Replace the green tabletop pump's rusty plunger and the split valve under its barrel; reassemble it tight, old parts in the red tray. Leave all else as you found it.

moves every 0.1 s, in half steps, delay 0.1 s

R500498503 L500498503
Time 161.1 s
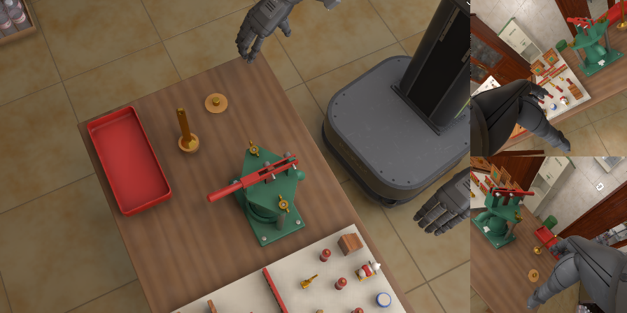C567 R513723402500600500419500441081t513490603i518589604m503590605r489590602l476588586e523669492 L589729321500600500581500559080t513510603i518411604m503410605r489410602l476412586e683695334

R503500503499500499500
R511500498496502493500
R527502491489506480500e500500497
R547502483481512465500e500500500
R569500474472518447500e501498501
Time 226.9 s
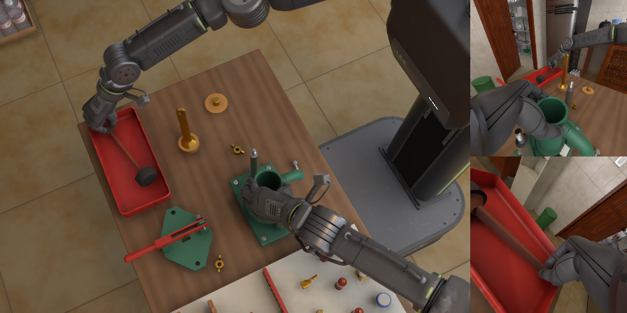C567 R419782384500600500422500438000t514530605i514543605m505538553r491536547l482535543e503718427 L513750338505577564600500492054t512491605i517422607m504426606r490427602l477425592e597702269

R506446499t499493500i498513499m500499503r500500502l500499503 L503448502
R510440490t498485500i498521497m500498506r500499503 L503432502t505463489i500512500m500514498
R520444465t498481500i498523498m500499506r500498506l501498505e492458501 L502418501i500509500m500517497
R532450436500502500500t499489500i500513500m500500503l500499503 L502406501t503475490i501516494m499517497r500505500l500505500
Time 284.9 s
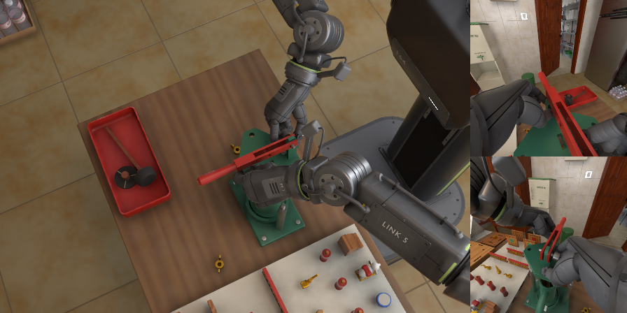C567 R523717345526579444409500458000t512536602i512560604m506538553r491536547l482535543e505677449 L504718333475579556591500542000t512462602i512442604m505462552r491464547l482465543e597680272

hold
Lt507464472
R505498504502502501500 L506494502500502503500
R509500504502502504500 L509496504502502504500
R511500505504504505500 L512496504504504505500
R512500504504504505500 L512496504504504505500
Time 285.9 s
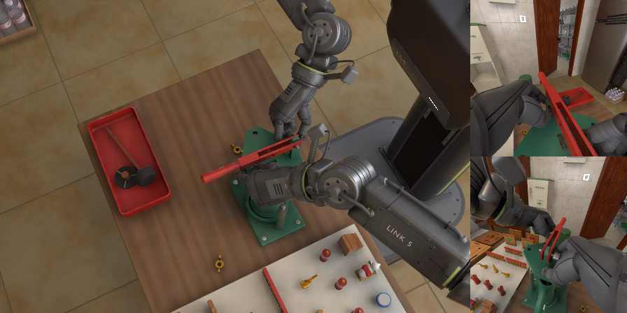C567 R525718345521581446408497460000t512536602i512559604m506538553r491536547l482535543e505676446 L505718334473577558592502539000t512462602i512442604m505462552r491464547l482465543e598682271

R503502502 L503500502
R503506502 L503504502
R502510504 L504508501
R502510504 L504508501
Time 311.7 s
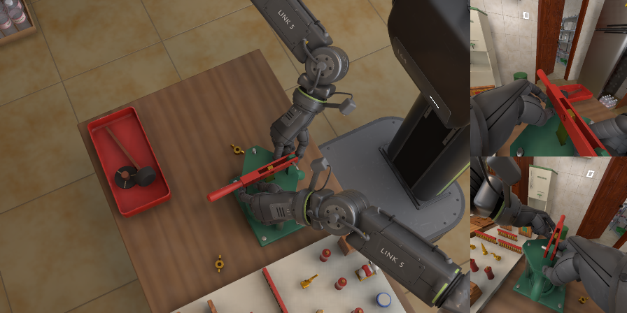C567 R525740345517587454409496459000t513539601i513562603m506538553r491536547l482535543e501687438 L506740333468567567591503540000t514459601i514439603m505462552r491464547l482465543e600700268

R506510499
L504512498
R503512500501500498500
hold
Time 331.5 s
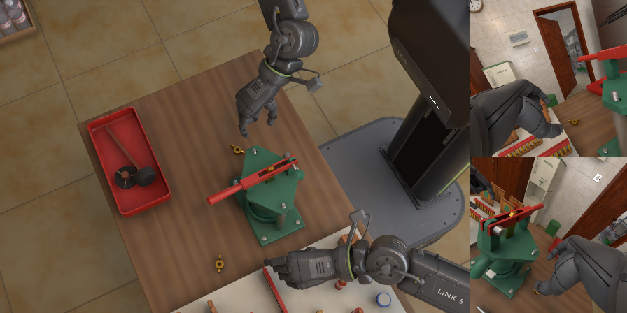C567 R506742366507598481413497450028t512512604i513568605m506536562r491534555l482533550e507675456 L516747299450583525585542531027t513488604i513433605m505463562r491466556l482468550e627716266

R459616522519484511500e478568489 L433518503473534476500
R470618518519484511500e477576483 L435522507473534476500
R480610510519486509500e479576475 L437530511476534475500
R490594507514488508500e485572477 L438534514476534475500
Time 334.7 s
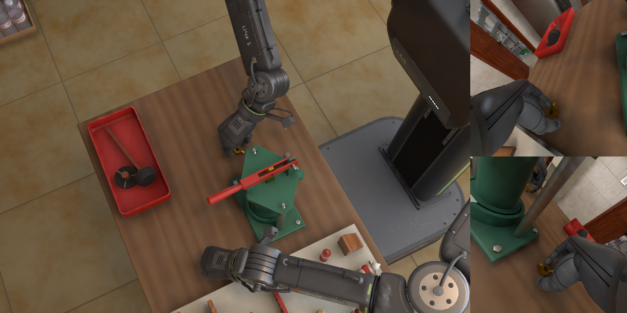C567 R496783371499600501423500436014t513519604i513556605m506536562r491534555l482533550e501701451 L487783304500600500595500470013t513478605i513443605m505463562r491466556l482468550e580720281

Rt500504500i500495500 Lt500496500i500504500
Ri500495500 Lt500496500i500504500
Rt500504500i501494500 Lt500496500i500504500
Rt500504500i501494500 Li500499500
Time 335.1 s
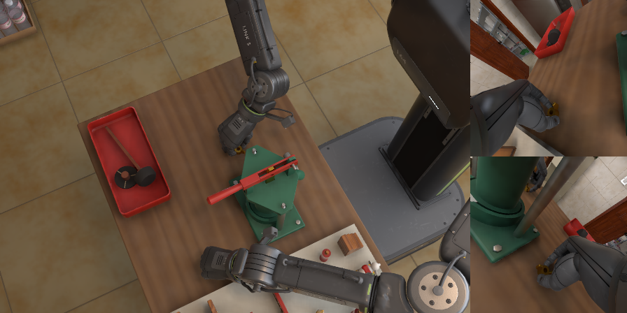C567 R496783371499600501423500436008t513523604i513550606m506536562r491534555l482533550e501701451 L487783304500600500595500470007t513474605i513447605m505463562r491466556l482468550e579721281

Rt500502500i500496499 Lt500496499i500504499l501500499
Rt501507498i501493497m500500498r500500499l500500499 Lt500492497i501509497m500500498r500500498l501500498
Rt501512496i502489495m500500497r500500498l501500498 Lt501489496i502513496m500500497
Rt501513496 Li502511496r500500497l501500498
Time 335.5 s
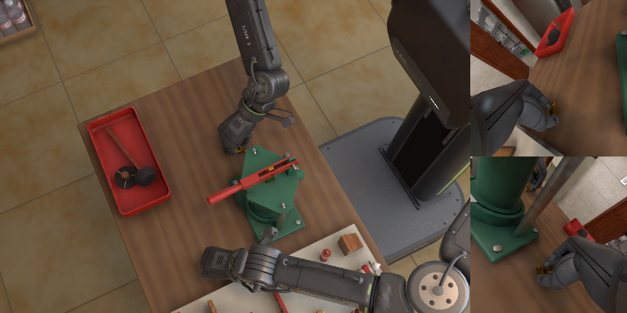C567 R496783371499600501423500437007t513523604i513548605m506536561r491534554l482533549e501701451 L487783304500600500595500470005t513473604i513448605m505463561r491466555l482467549e579721281

Rt501513497i502488496m500500497r500500498l501501498 Lt501489497i502511497m500500497l501500498
R503490500498500499500m500500497r500500498l501500498 L503488502r500500498
R503474500t502512497r500500498l500500498 L503472502m500500497r500500498l500500498
R503452500m500500497r500500498l500500498e502466507 L508446499
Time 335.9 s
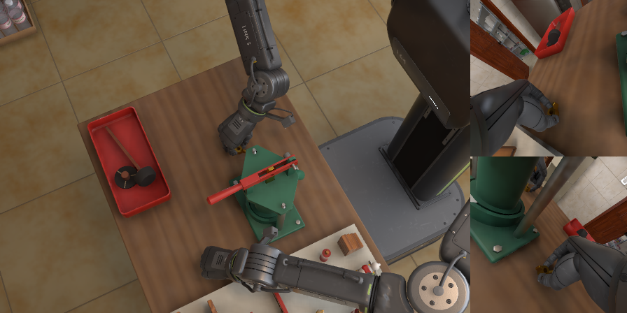C567 R496782371500600500423500437006t512524604i513548606m506536558r492534552l483533547e501701451 L487782304500600500595500470004t513472604i513448605m505463558r491466552l483467547e580720281

R503430500500498500500e505450511 L518422496m500500497r500500498l500500498e515460479
R504408498500496500500m500500497r500500498l500500498e508436513 L534402495500498500500e534448468
R505388494500494500500e511428518 L554388495500496500500i501511496m500500498r500500498l500499498
R508378489500494500500e515424511 L571384497500490500500
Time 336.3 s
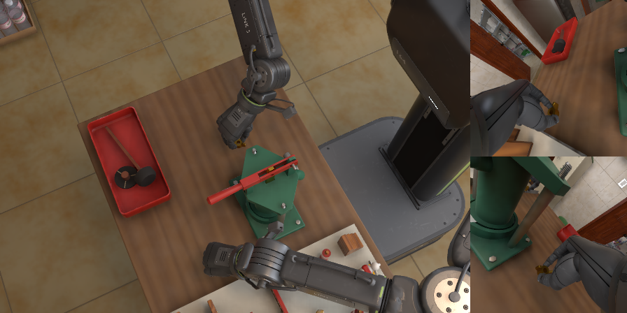C567 R497771371500600500423500436006t513524604i513548606m506537555r492534550l482533545e502694453 L490770304500600500595500470004t513472604i513448605m505463555r492466550l482467545e582715277

R513372479500492500500m500501499r500501498l500501499e516422505 L585384505500480500500m500499498r500499498
R518372471500492500500e518420493 L591388517501472498500
R524376460501492498500 L592394533501468498500
R529386450501492498500 L588402552501466498500
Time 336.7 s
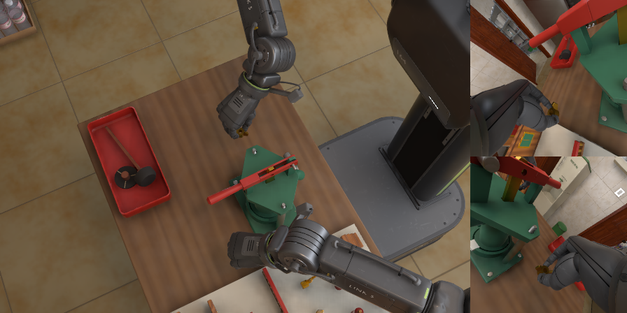C567 R498750367500600500426500433006t513524604i513548606m506537553r492535548l482534543e505681455 L504751305499600500598500481005t513473604i513448605m505462553r492466548l482466544e594705270

R534402440500494500500 L581410572501466498500
R535432439500494500500 L570428584501468498500
R531466444 L552450588500472500500e476458510
R523496458500496500500 L535478575500476500500e464460516
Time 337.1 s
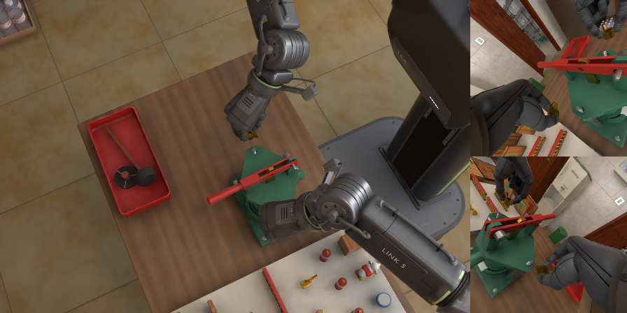C567 R504735358500600500429500430006t513524604i513548606m506538553r492535548l482534543e507671448 L516737316500600500600500500005t513473604i513448605m505462553r492466548l482466544e599699268

R513516475 L520502554500484500500e471466513
R508520489 L509512531501490498500e477484511
Le488492506
L502504507
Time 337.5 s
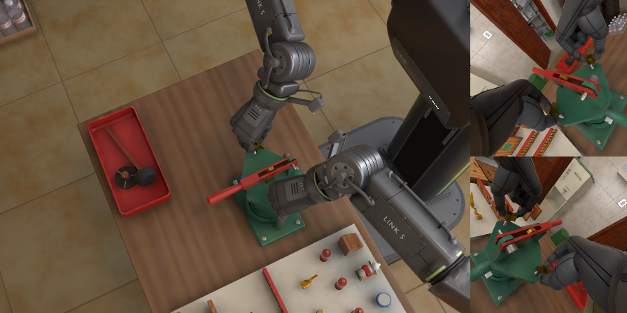C567 R506737353500600500430500429006t513524604i513548606m506538553r492535548l482534543e506671441 L520737324500600500600500509005t513473604i513448605m505462553r492466548l482466544e595693270

L503500502
hold
hold
R499502502498500503500 L500500503496500499500
R497502500496500505500 L500502503493500500500e492486504
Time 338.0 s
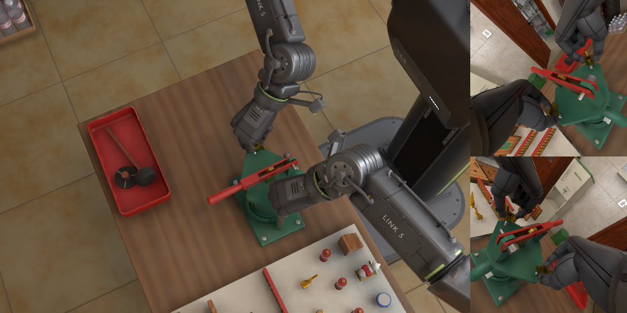C567 R506737353500600500430500429006t513524604i513548606m506538553r492535548l482534543e506671441 L520737325500600500600500510005t513473604i513448605m505462553r492466548l482466544e594693270

R498504499 Le490484507
R500504500499500504500 L502504501
R502506501 L502506501e500492500
R502508501 L502510501e500494500
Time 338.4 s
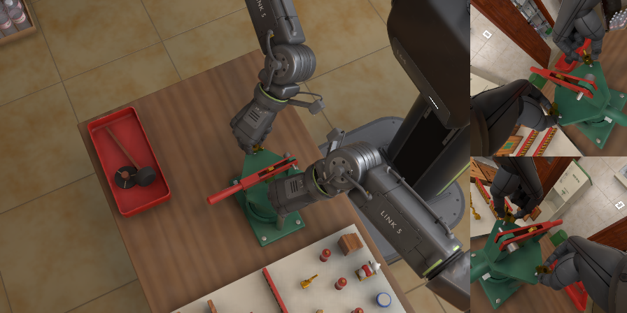C567 R505738353497600499430498429006t513524604i513548606m506538553r492535548l482534543e506672441 L520738325500600497600500510005t513473604i513448605m505462553r492466548l482466544e593691271

R502510501 L502510501e496502502
R502510501 L503510502e496504502
R502508501 L503508502
hold
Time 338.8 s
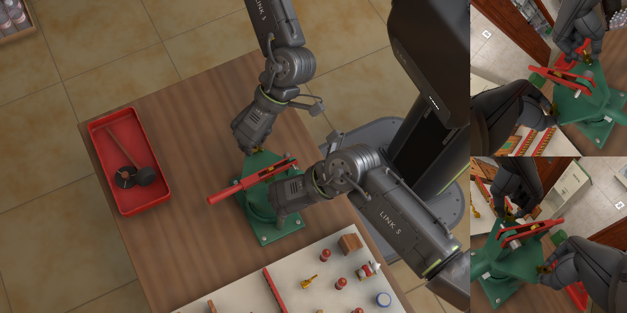C567 R505740353497600499430497429006t513524604i513548606m506538553r492535548l482534543e505673440 L520740325500600497600500510005t513473604i513448605m505462553r492466548l482466544e593691271

L502502501
hold
R502500501
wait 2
Rt501506499i501494498 Lt500494498i501506498
Rt500501500i500500501 Lt500501500i500501500
Rt500499500i500501500 Li500499500
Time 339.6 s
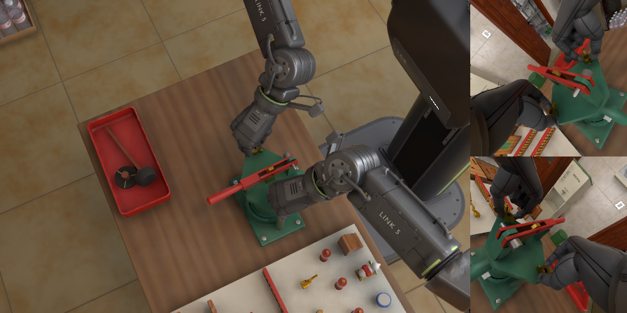C567 R505741353497600499430497429006t513524604i513548606m506538553r492535548l482534543e505673440 L520740325500600497600500510005t513472604i513448605m505462553r492466548l482466544e593691271

Rt500498500i500501500 Lt500502500i500499500
Rt500498500i500502499 Lt500502500i500498500
Rt500497500i499503499 Lt500503500i500497500
Rt500492500i499511499m500500502r500500502l500499502 Lt500509500i500492500m500501504r500500502l500500502
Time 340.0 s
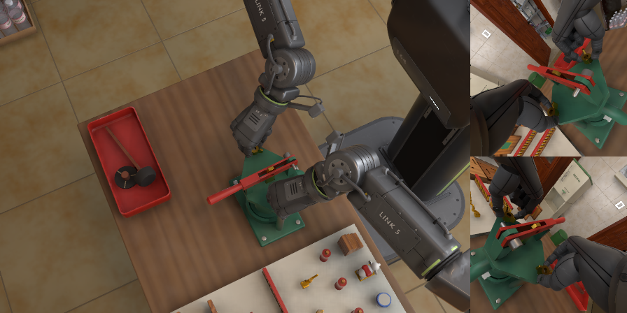C567 R505741353497600499430497429010t513522605i513550606m506538553r492535548l482534543e505673440 L520741325500600497600500510008t513475604i513446605m505462553r492466548l482466544e593691271

Rt500488500i499515500m500498504r500499505l500499504 Lt500513500i500487500m500502506r500501505l500501503
Ri500514500m500499506 Lt500511500i500490500m500502506
Rt500495500m499500505 Lm500500505r500500502l500500504
Rt500499500i500503500m499501505r500500502l500500501 Lm500499504r500500502l500500503
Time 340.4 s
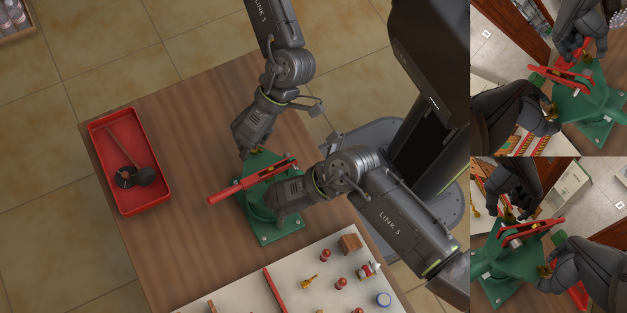C567 R505741353497600499430497429026t513511605i512565606m506536557r492534552l482533547e505673440 L520741325500600497600500510024t513486605i513434605m505464558r492467552l482467546e593691271

Rt500501500l501500501
Rm500500502r500500502l501500501 Lr500500502l500500501
Rr500500502l500500501
R503496502l500500501 L503496502r500500501l501500501
R505492506500500497500l500500501 L506492502503500500500r500500501
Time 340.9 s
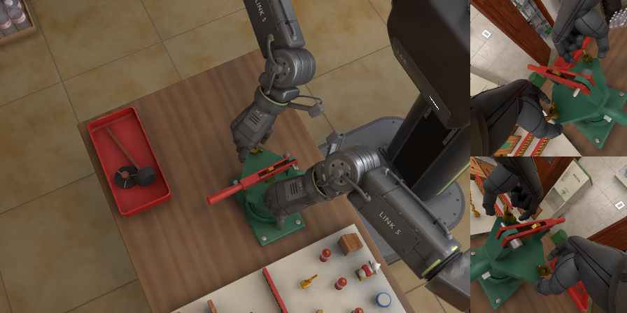C567 R505741353497600499430497429029t512511605i512568606m505537562r492534554l482533548e505673440 L520741325500600497600500510028t513489605i513433605m505463562r492466555l482467549e593691271

R509488509501498496500 L508490499504500501500
R509486511502498494500l500500501 L510488500504500501500
R509490519 L514490505
R503496530 L519496519503500500500
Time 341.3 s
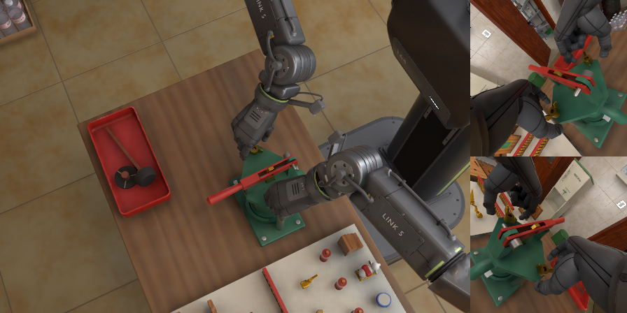C567 R506739354499600500430499429029t512511605i512568606m505537562r492534555l482533549e505673442 L521739324500600499600500510028t513489605i513433605m505463562r492466555l482467550e595691270

R502502538e505498534 L524502528
R504502542 L528502530e495492504
R512502538 L532500524e503480502
R521500533 L535500513e514476498
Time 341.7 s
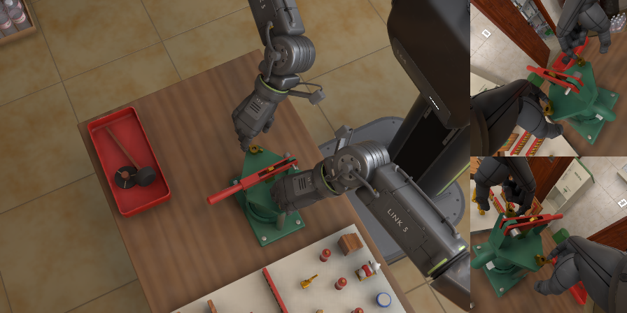C567 R506739359500600500430500428029t512511605i512569606m505537562r492534555l482533550e506672447 L524739328500600500600500510029t513489605i512431605m505463562r492466555l482467550e595691270

R530500524i500497500 L538500503
R537498514i500495500 L538500493i501506500
R539498501 L531500481
R537498490i501493499 L522498469i500508500
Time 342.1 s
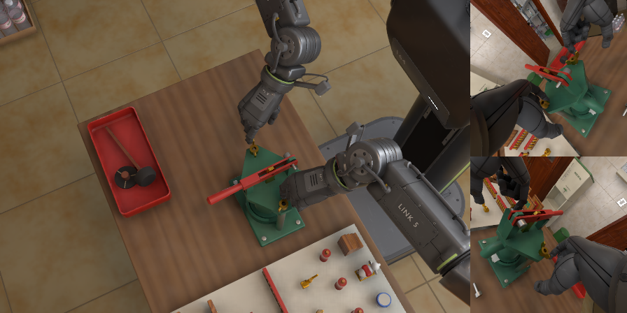C567 R510739363500600500430500429031t512511605i512572606m505537562r492534555l482533550e507672450 L529739329500600500600500510031t513489605i513428605m505463562r492466555l482467550e598688270

R529500477 L509498464i500507500
R521500468i502495499 L497498463i499505500
R509500464 L484500468
R496500465 L474500474
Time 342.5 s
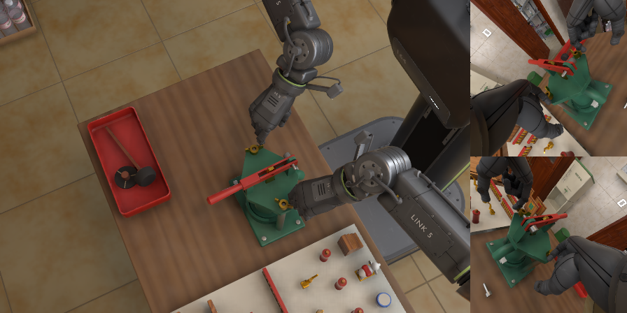C567 R515739361500600500430500429027t512511605i512565604m505537562r492534555l482533550e507671445 L531739324500600500600500509027t513489605i514436605m505463562r492466555l482467550e604689268

R485500469i501501501 L468500486i499498500
R475500477i500503501 L467500498i499496500
R468500486i500505501 L467500511i499494500
R466502500i500506501e499502509 L472500522i499493500
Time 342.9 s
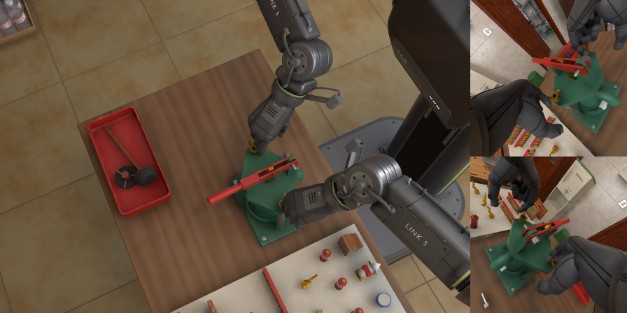C567 R513739355500600500430500428025t512511605i513562605m505537562r492534555l482533550e506672441 L527739321500600500600500510025t513489605i513439605m505463562r492466555l482467550e602689268

R466502512i500507501 L480500530i499492500
R471500523i499507501 L492500539i499492500
R481500533i499507500 L505500541i500494500
R492498539 L517500537
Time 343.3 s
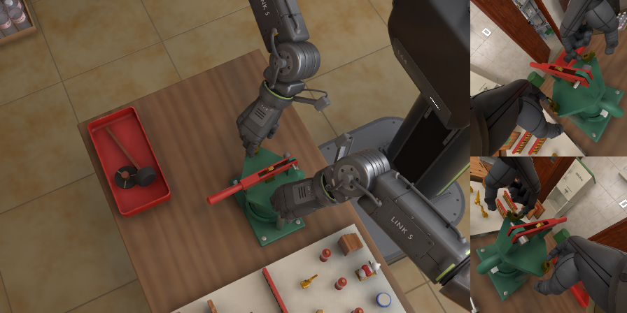C567 R508739355500600500430500428028t512511605i514566606m505537562r492534555l482533550e506672443 L523739324500600500600500510028t513489605i511432605m505463562r492466555l482467550e596689270

R506498539i498502499 L526498529
R518498536 L534498518i502501500
R527498527i498496500 L538498506i503504501e519498494
R534498518i499494500 L536498494i502506501e530496490
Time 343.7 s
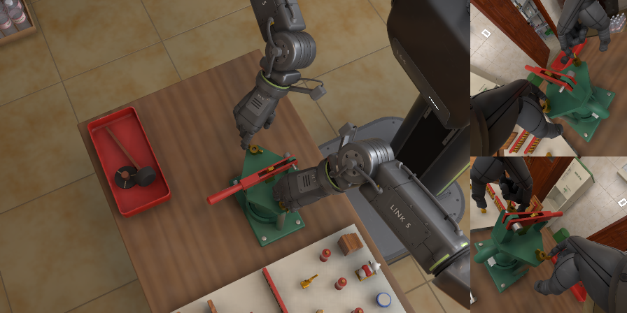C567 R508739361500600500430500428032t512511605i513574605m505537562r492534555l482533550e506673449 L526740329500600500599500510032t513489605i511425605m505463562r492466555l482467550e595688270

R538498506i500492500 L532498484i502509501
R538500493i501491500 L524500473i501511500
R531500481i501491500 L513500465i500511500
R525500469i501492500 L501500461i499509499
